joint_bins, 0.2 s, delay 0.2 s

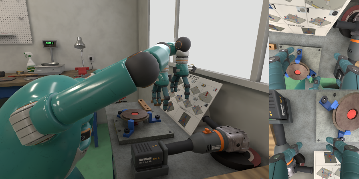R joints 145 32 -81 79 -65 95 151, 468 80 192, 1 0 -100, -31 95 -1, 64, tips 0 -41 146, 12 40 147, -12 40 147. L joints 136 62 -77 77 -72 105 -24, 572 182 215, 0 0 -100, 31 -95 0, 108, tips 0 63 145, 12 -62 146, -12 -62 147. Torso joints 339. Base. Camera 390 -645 455, -5 96 -26, 100 5 -1

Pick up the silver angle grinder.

128 128 128 128 128 128 128 131 128 128 128 128 128 128 128 128 128 128 128 128 128 128 128 128 219 128 128 128 128 128 128 128 128 128 128 135 105 125
